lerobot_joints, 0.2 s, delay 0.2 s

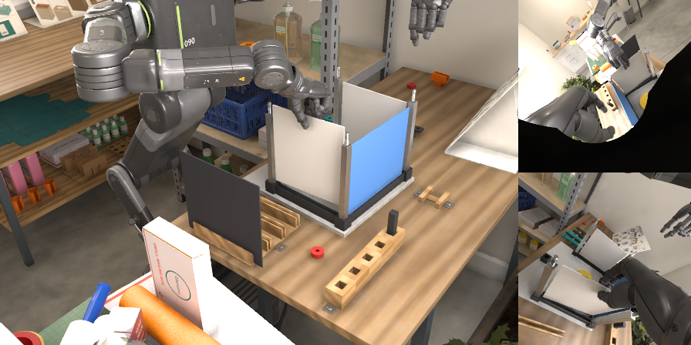R joints 98 42 -98 94 125 -52 -46, 471 -75 1051, 1 12 -99, 6 99 12, 0, tips 15 41 124, 24 53 125, 6 55 125, -10 43 56, -22 42 51. L joints 97 11 -30 22 73 -110 -74, 598 173 1194, -1 -1 -100, 3 100 -1, 18, tips 15 -24 124, 15 -70 126, 6 -44 75, -10 -41 66, -21 -40 59. Torso joints 341. Base. Camera 1095 -928 1629, -56 61 -56, 76 65 -5
{"right_j1.pos": 97.7, "right_j2.pos": 41.7, "right_j3.pos": -97.8, "right_j4.pos": 93.7, "right_j5.pos": 124.9, "right_j6.pos": -51.9, "right_j7.pos": -46.5, "right_grip.pos": 0, "right_thumb_x.pos": 14.6, "right_thumb_y.pos": 40.9, "right_thumb_z.pos": 124.4, "right_index_x.pos": 24.5, "right_index_y.pos": 53.0, "right_index_z.pos": 125.4, "right_middle_x.pos": 6.5, "right_middle_y.pos": 55.1, "right_middle_z.pos": 125.2, "right_ring_x.pos": -10.0, "right_ring_y.pos": 43.1, "right_ring_z.pos": 55.8, "right_little_x.pos": -22.0, "right_little_y.pos": 42.0, "right_little_z.pos": 50.6, "left_j1.pos": 97.2, "left_j2.pos": 10.6, "left_j3.pos": -30.2, "left_j4.pos": 21.8, "left_j5.pos": 72.7, "left_j6.pos": -110.5, "left_j7.pos": -74.5, "left_grip.pos": 19, "left_thumb_x.pos": 15.1, "left_thumb_y.pos": -23.7, "left_thumb_z.pos": 124.1, "left_index_x.pos": 15.4, "left_index_y.pos": -69.8, "left_index_z.pos": 125.5, "left_middle_x.pos": 6.3, "left_middle_y.pos": -43.8, "left_middle_z.pos": 74.5, "left_ring_x.pos": -10.1, "left_ring_y.pos": -40.7, "left_ring_z.pos": 66.1, "left_little_x.pos": -21.3, "left_little_y.pos": -39.5, "left_little_z.pos": 59.4, "t1.pos": 340.7, "forward.pos": 0.0, "left.pos": 0.0, "turn_left.pos": 0.0}

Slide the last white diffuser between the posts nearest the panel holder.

{"right_j1.pos": 99.2, "right_j2.pos": 42.8, "right_j3.pos": -100.3, "right_j4.pos": 97.1, "right_j5.pos": 120.6, "right_j6.pos": -47.6, "right_j7.pos": -39.5, "right_grip.pos": 0, "right_thumb_x.pos": 17.7, "right_thumb_y.pos": 54.9, "right_thumb_z.pos": 119.4, "right_index_x.pos": 22.3, "right_index_y.pos": 45.0, "right_index_z.pos": 122.2, "right_middle_x.pos": 6.2, "right_middle_y.pos": 49.8, "right_middle_z.pos": 122.7, "right_ring_x.pos": -10.3, "right_ring_y.pos": 42.5, "right_ring_z.pos": 56.1, "right_little_x.pos": -21.4, "right_little_y.pos": 41.5, "right_little_z.pos": 50.9, "left_j1.pos": 97.2, "left_j2.pos": 10.6, "left_j3.pos": -30.2, "left_j4.pos": 21.9, "left_j5.pos": 72.7, "left_j6.pos": -110.5, "left_j7.pos": -74.4, "left_grip.pos": 19, "left_thumb_x.pos": 15.2, "left_thumb_y.pos": -23.6, "left_thumb_z.pos": 124.1, "left_index_x.pos": 15.3, "left_index_y.pos": -69.9, "left_index_z.pos": 125.5, "left_middle_x.pos": 6.1, "left_middle_y.pos": -43.0, "left_middle_z.pos": 73.9, "left_ring_x.pos": -10.2, "left_ring_y.pos": -40.8, "left_ring_z.pos": 65.9, "left_little_x.pos": -21.0, "left_little_y.pos": -39.6, "left_little_z.pos": 59.4, "t1.pos": 340.7, "forward.pos": 0.0, "left.pos": 0.0, "turn_left.pos": 0.0}
